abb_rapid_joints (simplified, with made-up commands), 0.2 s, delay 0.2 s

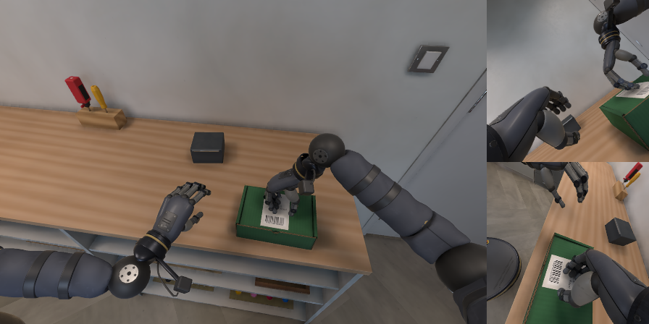R joints 54 23 -57 95 70 -86 -14, 480 -31 97, -18 -20 -96, 24 94 -24, 30, tips 15 24 125, 21 69 126, 4 69 125, -12 69 122, -28 72 109. L joints 33 69 -89 134 -64 -61 112, 436 182 131, 76 -21 -61, -59 16 -79, 50, tips 15 -14 125, 21 -79 126, 4 -80 126, -12 -80 122, -27 -81 109. Torso joints 754. Base. Camera 130 15 618, 70 13 -71, 18 -98 0
T_ROB_R: MoveAbsJ [53.8,23.0,-57.5,94.9,69.7,-85.9,-13.7], v10, fine, tool0;
T_ROB_R: g_MoveTo 29.9;
T_ROB_R: Set_thumb [15.2,23.8,124.7];
T_ROB_R: Set_index [21.3,68.6,125.8];
T_ROB_R: Set_middle [4.1,68.9,124.9];
T_ROB_R: Set_ring [-12.1,69.0,121.6];
T_ROB_R: Set_little [-27.5,71.9,109.3];
T_ROB_L: MoveAbsJ [33.0,69.2,-88.7,134.3,-63.5,-61.4,112.4], v10, fine, tool0;
T_ROB_L: g_MoveTo 50.1;
T_ROB_L: Set_thumb [14.6,-14.4,124.6];
T_ROB_L: Set_index [20.9,-79.2,125.7];
T_ROB_L: Set_middle [4.3,-79.7,125.8];
T_ROB_L: Set_ring [-12.1,-79.7,122.0];
T_ROB_L: Set_little [-27.4,-81.4,109.4];
Set_torso [754.1];
Set_base [0.0,0.0,0.0];

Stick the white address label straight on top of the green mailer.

T_ROB_R: MoveAbsJ [52.1,25.0,-57.5,102.2,69.1,-87.0,-8.9], v150, fine, tool0;
T_ROB_R: g_MoveTo 30.1;
T_ROB_R: Set_thumb [15.4,23.6,124.5];
T_ROB_R: Set_index [21.4,69.3,125.9];
T_ROB_R: Set_middle [4.0,69.9,125.4];
T_ROB_R: Set_ring [-12.7,69.6,121.8];
T_ROB_R: Set_little [-27.4,72.0,109.3];
T_ROB_L: MoveAbsJ [33.0,69.2,-88.7,134.2,-63.5,-61.4,112.4], v10, fine, tool0;
T_ROB_L: Set_index [20.8,-79.2,125.9];
T_ROB_L: Set_middle [4.3,-79.7,125.7];
T_ROB_L: Set_ring [-12.0,-79.4,122.0];
T_ROB_L: Set_little [-27.4,-81.3,109.4];
Set_base [-0.1,0.0,0.0];
